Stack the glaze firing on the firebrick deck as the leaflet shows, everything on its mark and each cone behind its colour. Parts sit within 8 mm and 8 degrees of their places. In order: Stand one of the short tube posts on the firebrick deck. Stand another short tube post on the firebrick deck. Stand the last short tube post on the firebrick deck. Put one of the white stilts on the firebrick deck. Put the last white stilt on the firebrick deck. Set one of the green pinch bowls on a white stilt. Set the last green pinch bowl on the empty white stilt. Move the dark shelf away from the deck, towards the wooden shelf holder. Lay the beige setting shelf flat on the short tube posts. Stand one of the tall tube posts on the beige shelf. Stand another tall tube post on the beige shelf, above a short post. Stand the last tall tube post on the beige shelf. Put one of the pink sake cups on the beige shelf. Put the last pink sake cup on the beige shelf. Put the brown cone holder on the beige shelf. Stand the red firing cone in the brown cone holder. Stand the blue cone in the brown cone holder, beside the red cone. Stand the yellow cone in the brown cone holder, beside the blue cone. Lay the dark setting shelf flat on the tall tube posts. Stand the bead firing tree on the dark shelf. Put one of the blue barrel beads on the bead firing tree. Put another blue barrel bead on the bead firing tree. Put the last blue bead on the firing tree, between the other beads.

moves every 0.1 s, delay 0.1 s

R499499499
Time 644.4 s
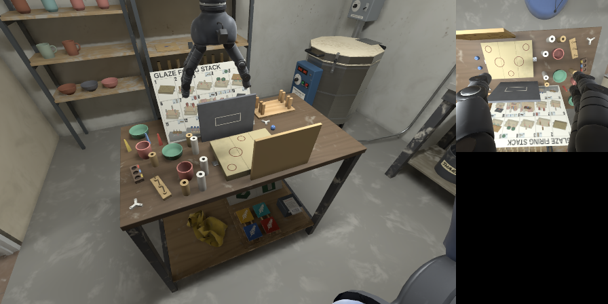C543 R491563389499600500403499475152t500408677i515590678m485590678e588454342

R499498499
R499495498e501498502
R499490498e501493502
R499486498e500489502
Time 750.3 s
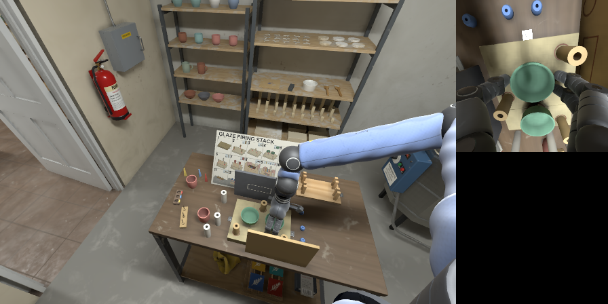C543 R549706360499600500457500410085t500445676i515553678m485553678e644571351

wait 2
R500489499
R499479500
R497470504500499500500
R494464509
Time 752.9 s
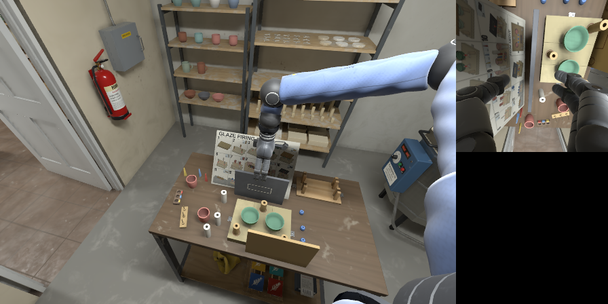C543 R536665401500600500474500403086t500445676i515553678m485553678e628541365

Rt500512500i500488500m500488500
Rt500512500i500488500m500488500
Rt500512500i500488500m500488500
Rt500512500i500488500m500488500
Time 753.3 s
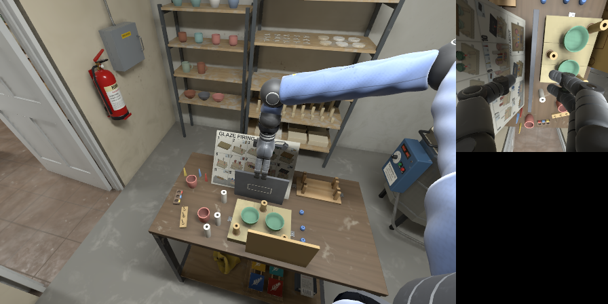C543 R536665401500600500474500403060t500458677i515540678m485541678e628541365

Rt500503499i500497499m500497499
Rt500512497i500491498m500491498
Rt500502500i500499500m500498500
Rt500511498i500491499m500491499
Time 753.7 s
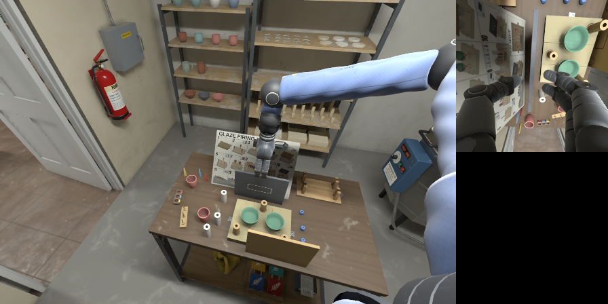C543 R536665401500600500474500403040t500468676i515531677m485531677e628541365

Rt500498502i500500501m500499501
Rt500505499i500496499m500496499
Rt500495502i500502501m500502501
Rt500497501i500502501
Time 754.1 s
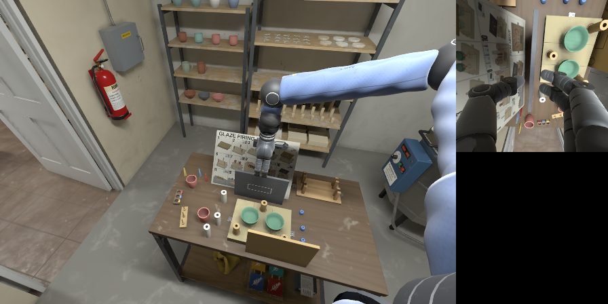C543 R536665401500600500474500403029t500474676i515526677m485526677e628541365

hold
hold
R500507498
R500515498
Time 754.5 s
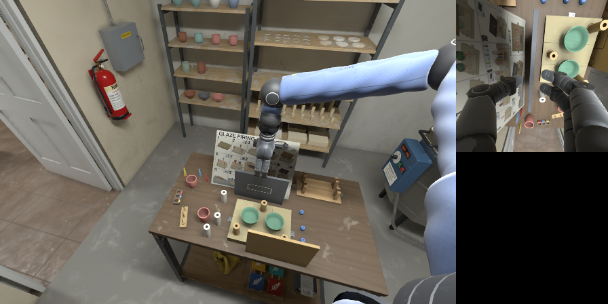C543 R536665401500600500474500403033t500471677i515527678m485527678e628541365

R500522498
R500524498
R499524498
R499521498e495511503
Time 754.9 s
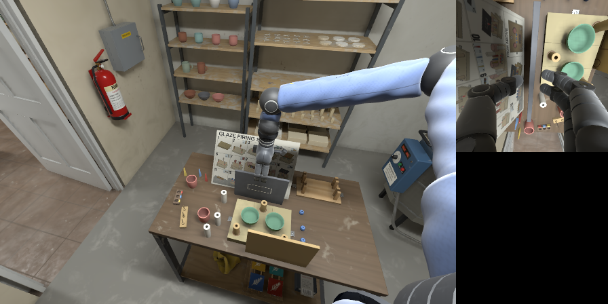C543 R536674401500600499474499404034t500471677i515527678m485527678e627546366

R499515498
R499508499501500500500
R500504498
hold
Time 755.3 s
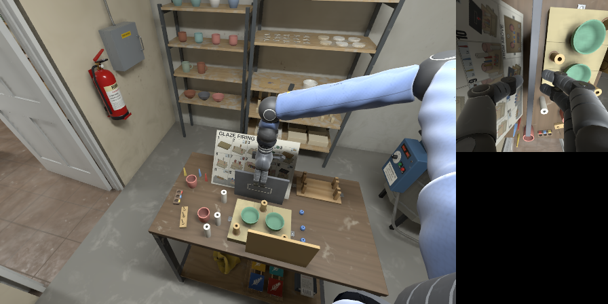C543 R536682401500600500474500403034t500471677i515528678m485527678e625549367

hold
hold
Rt500505500i500495500m500495500
hold
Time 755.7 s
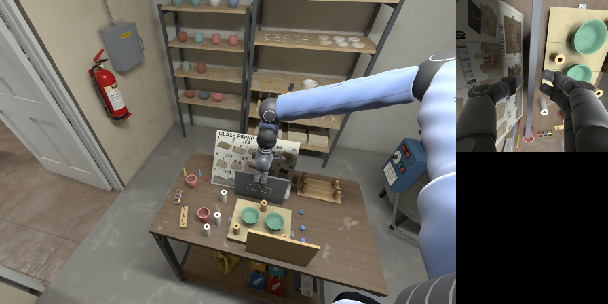C543 R536682401500600500474500403033t500471677i515527678m485527678e625549367

Rt500505500i500495500m500495500
Rt500505500i500495500m500495500
Rt500505500i500495500m500495500
Rt500505500i500495500m500495500
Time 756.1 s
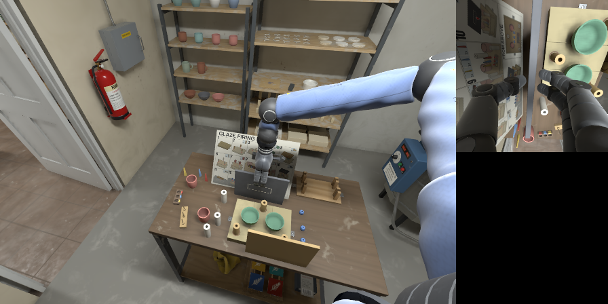C543 R536682401500600500474500403021t500478677i515521678m485521678e625549367

Rt500505500i500495500m500495500
Rt500505500i500495500m500495500
Rt500505500i500495500m500495500
Rt500499500i500495500m500495500
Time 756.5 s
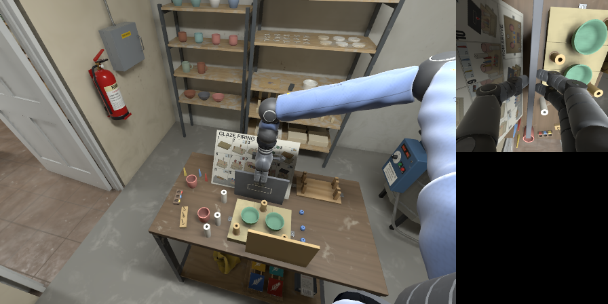C543 R536682401500600500474500403010t500483677i515516678m485516678e625549367

Rt500501499i500499499m500499499
Rt500512495i500492497m500492497
Rt500523489i500486493m500486493
Rt500529485i500480491m500480491
Rt500527486
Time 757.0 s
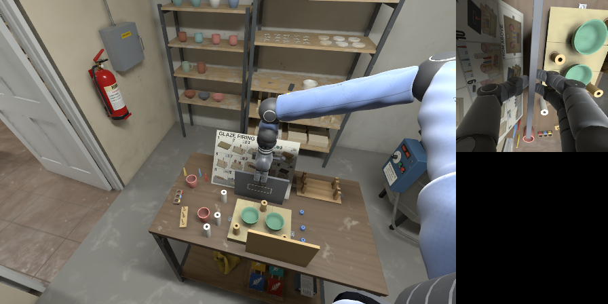C543 R536682401500600500474500403006t500485676i515514678m485513678e625549367

Ri500480491m500480491
Rt500525487
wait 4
R499497499
hold
hold
R499492499
R500487499
R502481498501499500500
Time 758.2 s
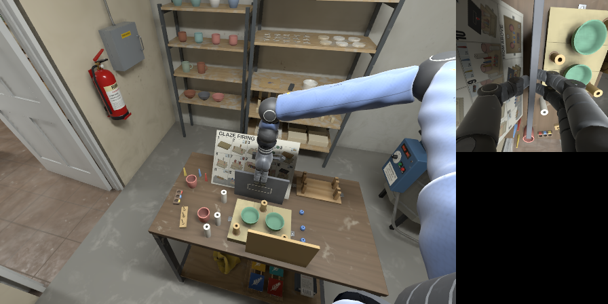C543 R536682400500600500474500403005t500486676i515513678m485513678e625549367

R506476497500498500500
R515472494500496500500
R526474491500494500500
R537480489500493500500
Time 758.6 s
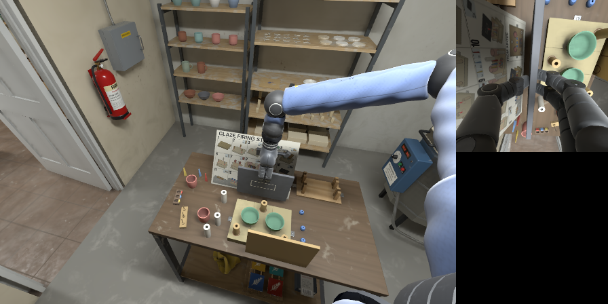C543 R541674399500600500478500402005t500486676i515514678m485513678e630545363

R543486488500491499500e536494472
R545488488500490499500e535494470
R545489487500490500500e535497467
R545490487499490500500e536501465
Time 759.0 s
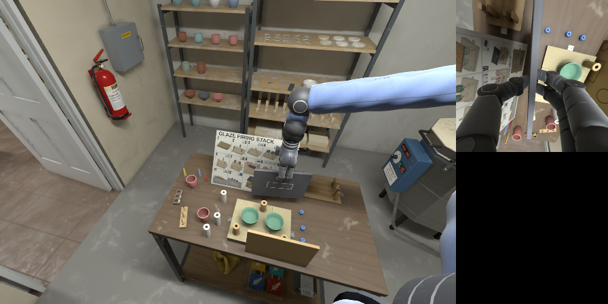C543 R560669394500600501492500400005t500486676i515513678m485513678e645543351

R546489486499490499500
R546490485500490499500
R545491484500490499500
R544492483500490499500
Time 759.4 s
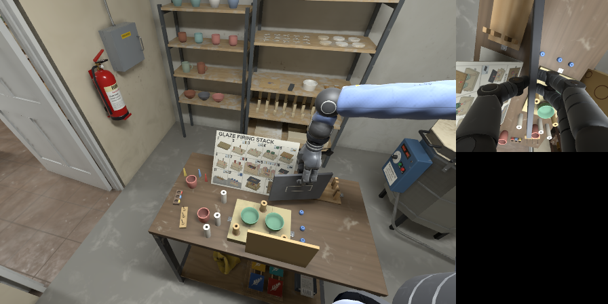C543 R579668389500600500507500400005t500486676i515513678m485513678e661544335

R543494482500489500500
R543495482500489500500
R544497482500489499500e525508457
R544499482500489499500e521509459
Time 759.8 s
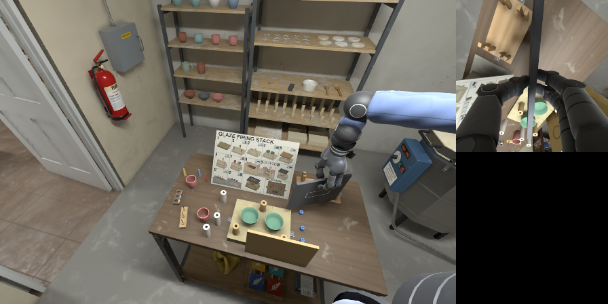C543 R599668382499600500523500403005t500486676i515513678m485513678e673548317

R542501483500490499500e519511460
R539502484500491500500e516512464
R534503486500492500500
R528504488500493499500
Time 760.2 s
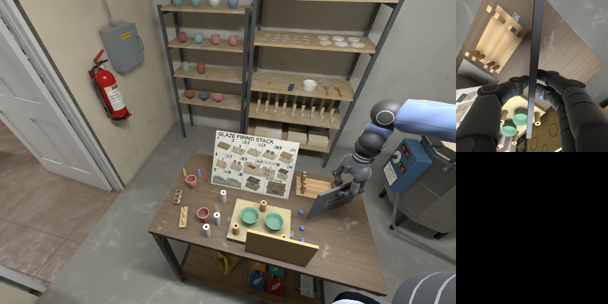C543 R616671376499600500537500407005t500486676i515513678m485513678e682553300

R522506490500494499500
R515506493500496500500
R509505495500497500500
R503503497
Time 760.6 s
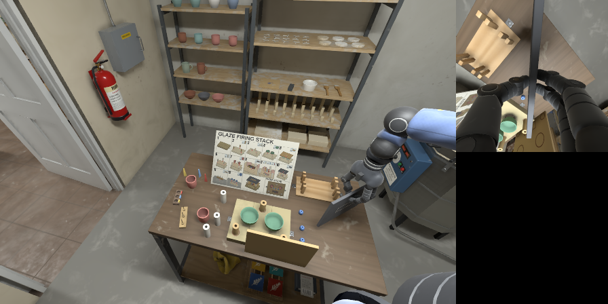C543 R625676372499600500545500411005t500486676i515513678m485513678e685555291

R500501498
hold
R499495499
hold
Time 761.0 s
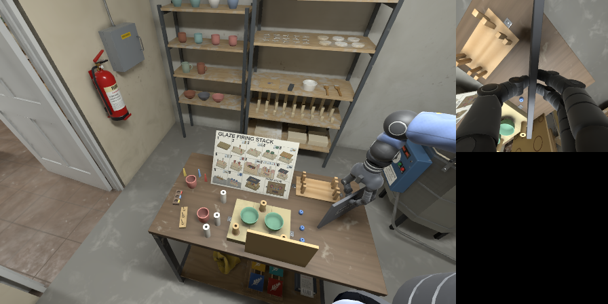C543 R626678372500600500546500411005t500486676i515513678m485513678e685555291

hold
R499496498
R499498498
R499500499
R499500499501500499500
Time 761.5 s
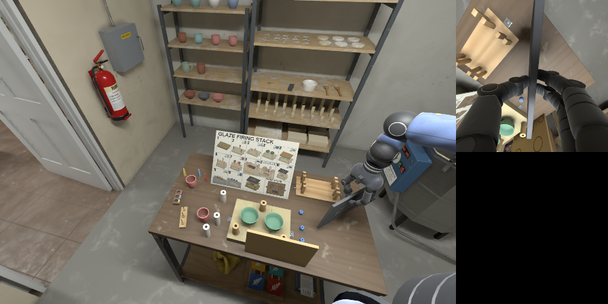C543 R626679372500600500546500411005t500486676i515513678m485513678e685556291

R499500499
R499500498
R499499498
R499498498
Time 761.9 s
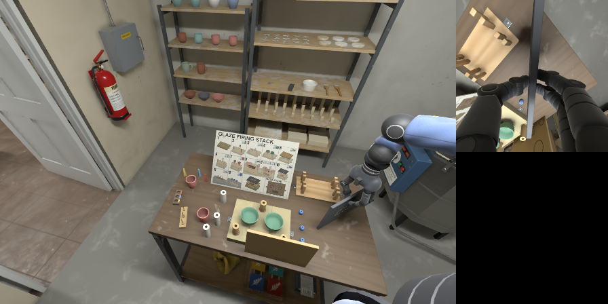C543 R626681372501600500545500411005t500486676i515513678m485513678e684556292

R499498499
R499497499
R499496499
R499496498
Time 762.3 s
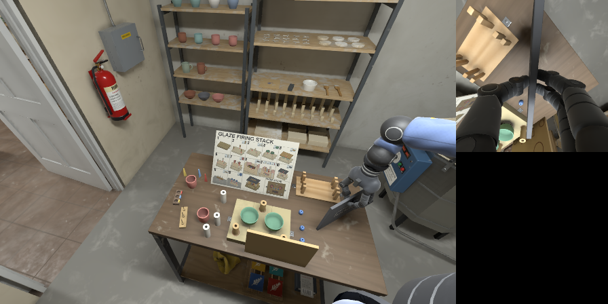C543 R626683372501600500545500411005t500486676i515513678m485513678e684556293

R499497498
R499497499
R499498499
R499499498
